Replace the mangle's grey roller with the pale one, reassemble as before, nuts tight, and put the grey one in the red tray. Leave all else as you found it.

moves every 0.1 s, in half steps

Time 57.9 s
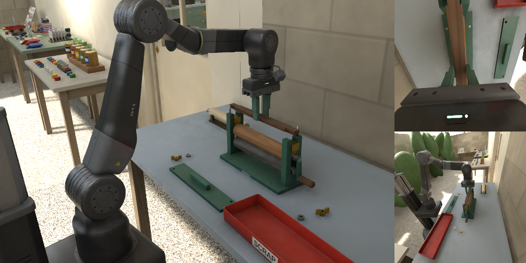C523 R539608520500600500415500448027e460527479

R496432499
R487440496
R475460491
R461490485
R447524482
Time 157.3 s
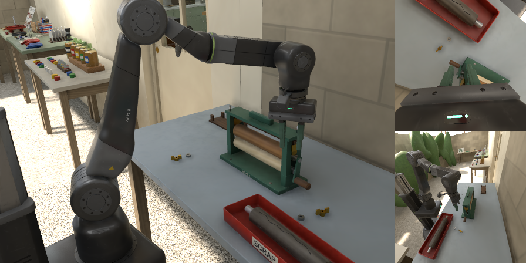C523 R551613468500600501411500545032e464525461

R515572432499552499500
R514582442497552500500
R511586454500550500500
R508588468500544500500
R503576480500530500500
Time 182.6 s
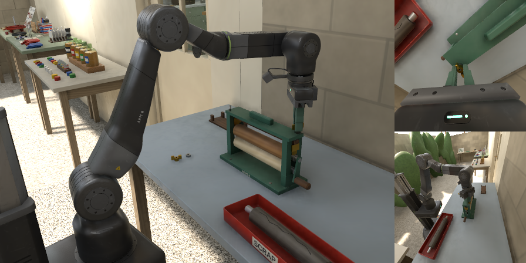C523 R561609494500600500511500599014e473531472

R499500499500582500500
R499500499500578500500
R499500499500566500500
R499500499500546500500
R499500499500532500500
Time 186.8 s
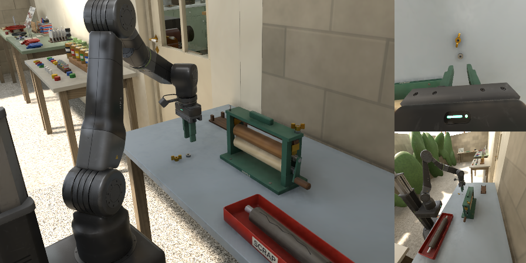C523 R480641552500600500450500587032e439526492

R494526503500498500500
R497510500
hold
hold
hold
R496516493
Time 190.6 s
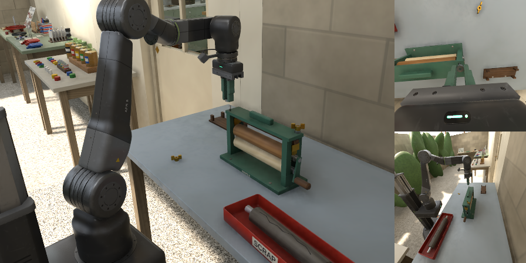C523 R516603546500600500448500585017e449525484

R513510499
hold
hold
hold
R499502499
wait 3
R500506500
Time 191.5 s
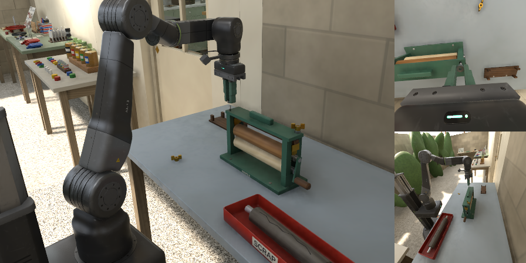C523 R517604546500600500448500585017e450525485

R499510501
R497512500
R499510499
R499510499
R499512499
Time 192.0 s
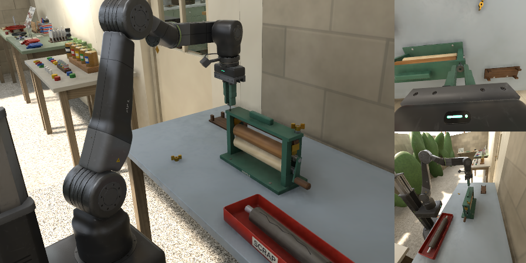C523 R517606546500600500448500585017e450526485

R500512500
R500512500
R499512499
R499512499
R499512499
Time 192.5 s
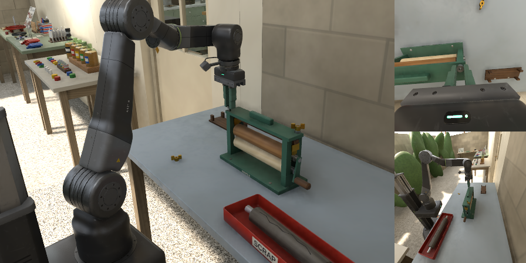C523 R517609546500600500448500585017e451526486

R500512500
R499512499
R499510499
R499506499
hold
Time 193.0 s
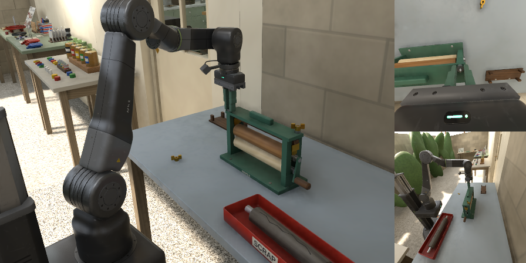C523 R517611546500600501448500585017e451526486

hold
R499502499500500500517
hold
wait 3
R500502500
R497490500
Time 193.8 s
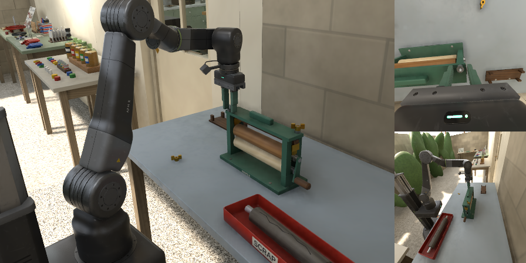C523 R517611546500600501448500585034e451526486

R493470498
R480464497500504500500
R462478498500508500500
R439502498500510500500
R424526496500514500500
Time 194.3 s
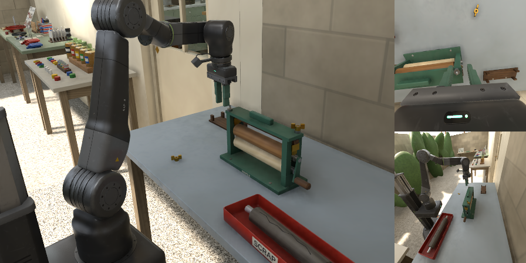C523 R508606546500600500452500588034e445523482

R415544496500518500500
R415554496499520501500
R418560496500520503500
R421564496501520501500
R424570496500520500500
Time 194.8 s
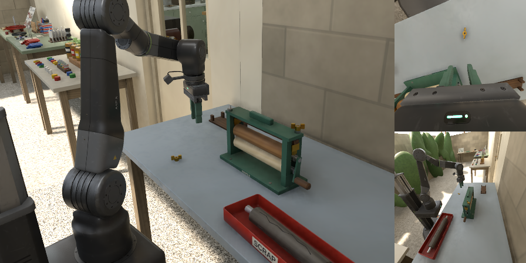C523 R486620545500600500469500595034e437521478

R428572497500520500500
R436574497501518501500
R443574496501516501500
R456564498500512500500
R473550498500506500500
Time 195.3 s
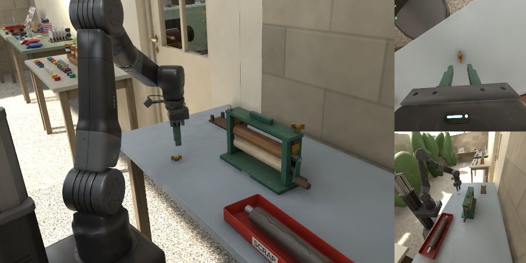C523 R469640544500600500485500599034e434522483

R487532498
R496514499
hold
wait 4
R500502500
R501502501
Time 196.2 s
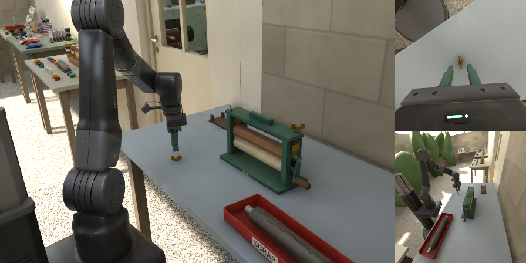C523 R468644544500600500485500599034e434523485

hold
R501502499
hold
hold
R500518500500498500500
R501536499500496500500
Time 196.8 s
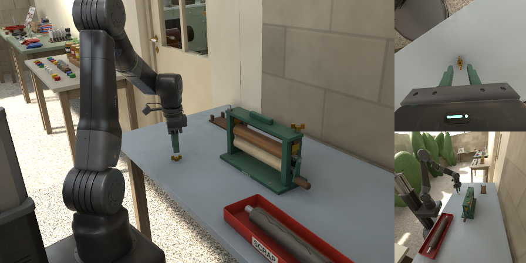C523 R468646544500600500484500599034e434523486

R501544499500494500500
R501542499500494500500
R500534500
R499526499500498500500
hold
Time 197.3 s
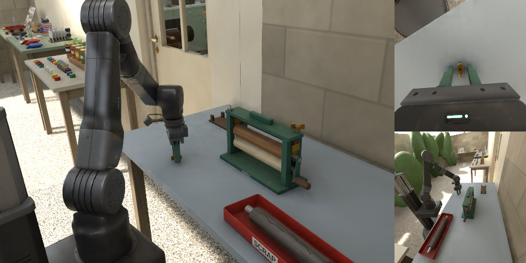C523 R468655544500600500481500598034e436526493

hold
R500502500
hold
hold
hold
R501502499500500500466
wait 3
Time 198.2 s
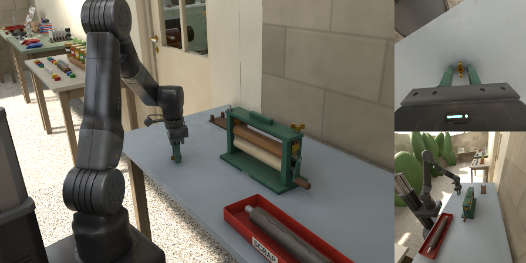C523 R468655544500600500481500598028e436526494

hold
hold
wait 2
R500486500
R501458499500496500500
R510430499500486500500
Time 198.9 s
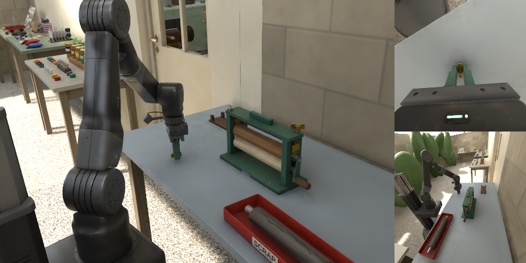C523 R469651544500600500479500598015e436525491

R524410499500474500500
R540404501500466500500
R551408501500462500500
R561416502500460500500
R569422503500460500500
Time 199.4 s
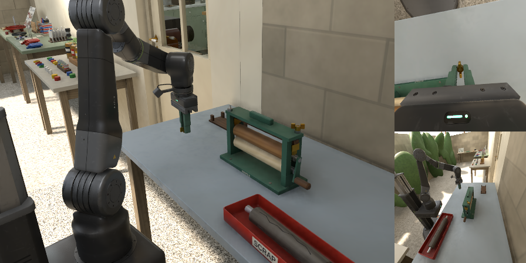C523 R480626545500600501450499587015e435521478

R578428503499460499500
R583434503499460499500
R586442503500460500500
R589448503500462500500
R586456503501466499500
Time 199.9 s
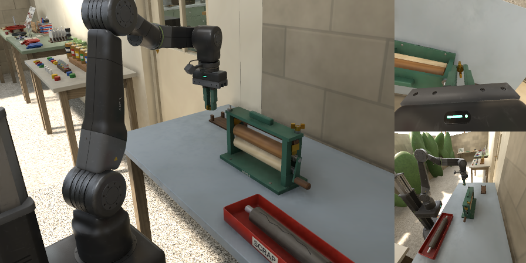C523 R503608545499600500422499562015e443523481

R578468503500474497500
R558486502499484499500
R534504501
R517510500501498499500
hold
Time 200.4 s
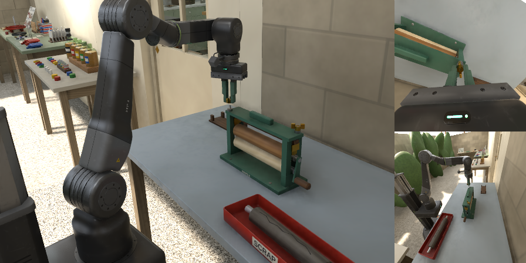C523 R517604546500600500414500551015e450526485

hold
hold
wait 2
R499504499500506500500
R500506500500520500500
R500510500500528500500
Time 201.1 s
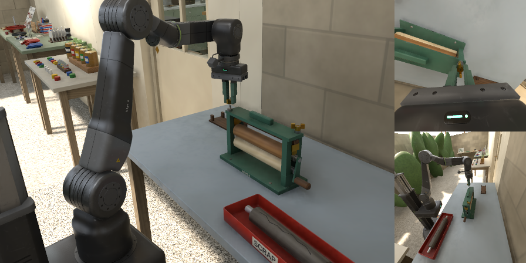C523 R517605546500600500419500559015e450526485

R499512499500532500500
R499512499500534500500
R500512500500534500500
R500512500500532500500
R499516499499530501500
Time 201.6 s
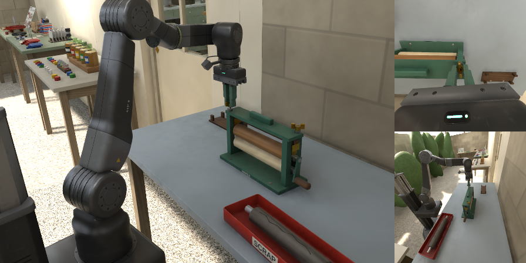C523 R517608546500600500441500581015e450526486

R499510499499524501500
hold
R499502499500502500500
hold
hold
R499502499500540500500
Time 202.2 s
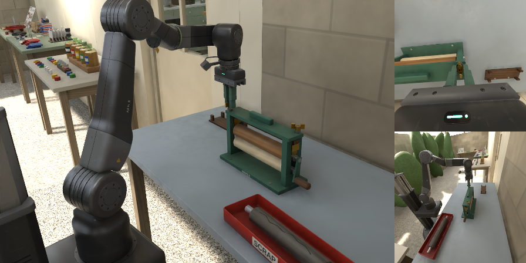C523 R517608546500600500451500587015e451526486

R499502499500578500500
R499502499500590500500
R499502499500592500500
R499502499500592500500
R497502500500592500500
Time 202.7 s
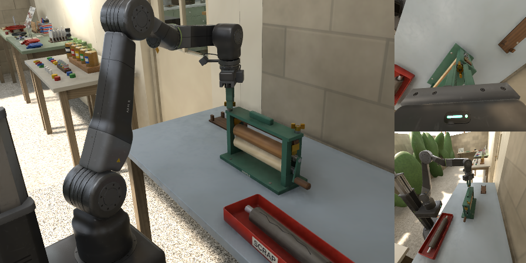C523 R517608546500600500534500594015e451526486

R497502500500592500500
R497502500500592500500
R499502501500592500500
R499502501500584500500
R499502501500552500500
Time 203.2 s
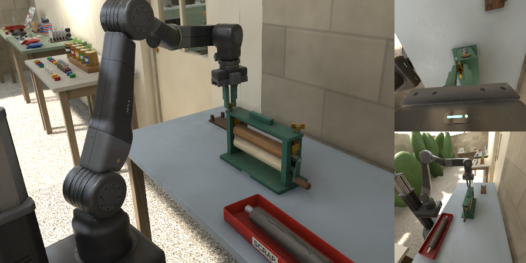C523 R517608546500600500592500540015e451526486

hold
R499502501500504500500
hold
hold
R500502503501498501535
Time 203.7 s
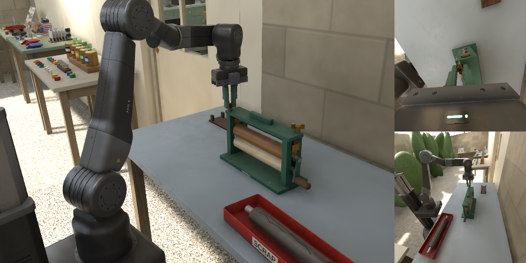C523 R517608546500600500593500536015e451526486

hold
hold
hold
hold
hold
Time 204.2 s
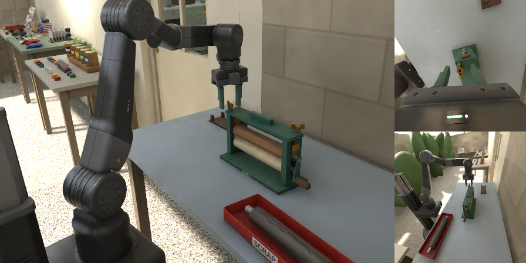C523 R517609546499600500593501537050e451526486

R499500493501498499500
R492490469501484499500
R484478446500470500500
R474482447500464500500
R467496465500462500500
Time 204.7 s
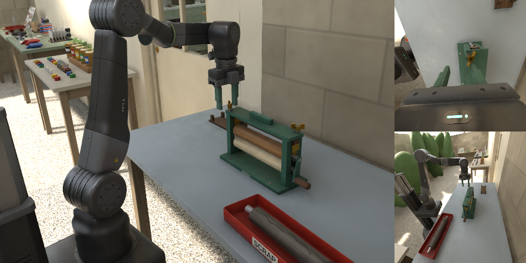C523 R513605537500600501583500556050e446523479

R459502495499462499500
R459502520497464500500
R477502536499464501500
R499502542501462501500
R529502530501462501500
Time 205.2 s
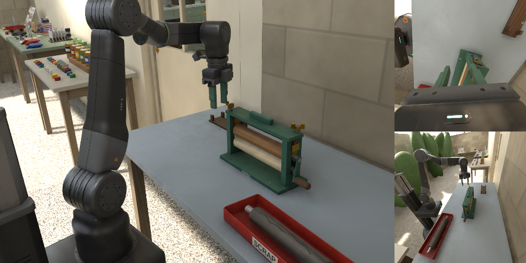C523 R508605543500600500558500582049e444523480

R551502512500462500500
R561502486501464499500
R557502464501464499500
R535502453500464500500
R504504455500464500500
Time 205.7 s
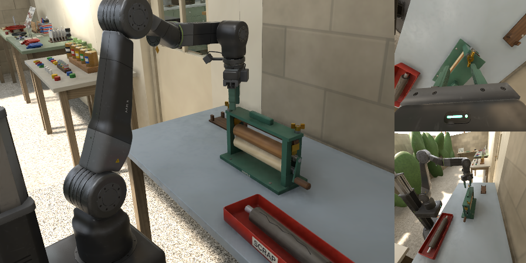C523 R520606537499600500526500597050e450525481

R474502467499464499500
R456500484499464499500
R456502509500462500500
R468502531500462500500
R499502542500464500500
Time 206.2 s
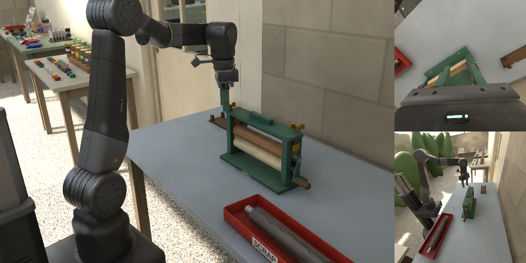C523 R512606538500600500491500600049e445522478

R529502544500464500500
R553502529500464500500
R565502510501464501500
R555502485501464501500
R533502468500464500500
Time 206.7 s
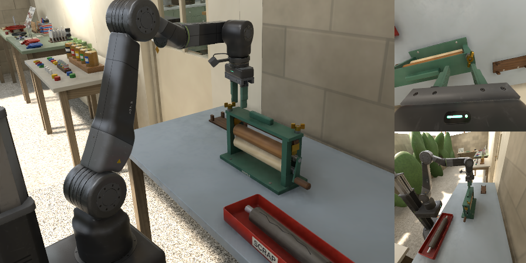C523 R525606541499600500457499590050e454527485

R502502459500462497500
R477502459500462497500
R459500475500464500500
R456500501499464501500
R471502531499462499500
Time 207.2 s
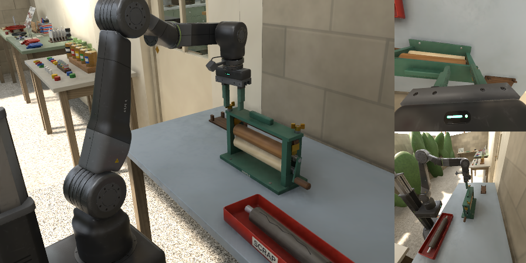C523 R518606537500600500429500570049e449524480

R491502551500462500500
R517502558499464501500
R539502552500464500500
R549504528501464501500
R547502499501464501500
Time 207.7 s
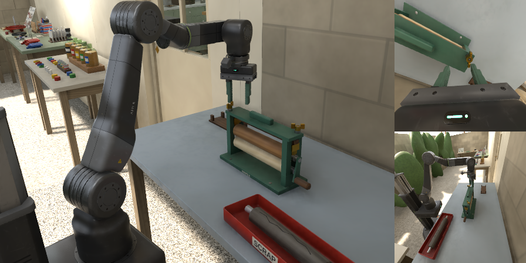C523 R525606548499600500409499541050e456529489

R532502472501464499500
R509502455501464499500
R485500456501464499500
R467502471499462499500
R456502503499462499500
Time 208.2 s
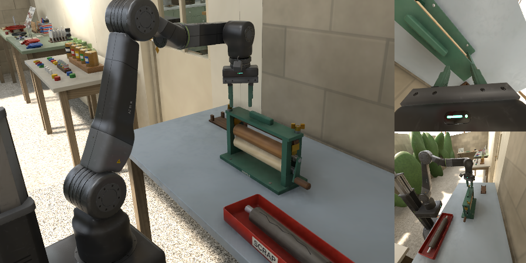C523 R524606540500600500400500507049e454526484

R458502532500464500500
R474502553500464500500
R488504559499466501500
R485514522500480503500
R481520477501494501500
